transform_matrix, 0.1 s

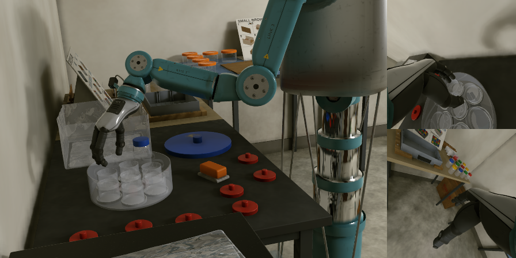R 357 -466 941, 0 0 -100, 100 0 0, 96, tips 15 -12 123, 21 106 124, 4 106 125. L 386 537 897, 13 2 -99, 11 -99 0, 50, tips 15 -14 125, 24 -78 125, 7 -79 126. Base. Camera -342 1220 1262, 55 -78 -31, -83 -56 -6
right matrix: 0.000 1.000 -0.001 0.357 1.000 0.000 -0.001 -0.466 -0.001 -0.001 -1.000 0.941; gripper: 0.096; thumb: 0.015 -0.012 0.123; index: 0.021 0.106 0.124; middle: 0.004 0.106 0.125
left matrix: 0.985 0.114 0.127 0.386 0.113 -0.993 0.016 0.537 0.128 -0.002 -0.992 0.897; gripper: 0.050; thumb: 0.015 -0.014 0.125; index: 0.024 -0.078 0.125; middle: 0.007 -0.079 0.126
base: 0.000 0.000 0.000

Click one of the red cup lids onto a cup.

right matrix: 0.000 1.000 -0.001 0.356 1.000 0.000 -0.001 -0.466 -0.001 -0.001 -1.000 0.942
left matrix: 0.988 0.125 0.095 0.335 0.124 -0.992 0.011 0.546 0.096 0.001 -0.995 0.905
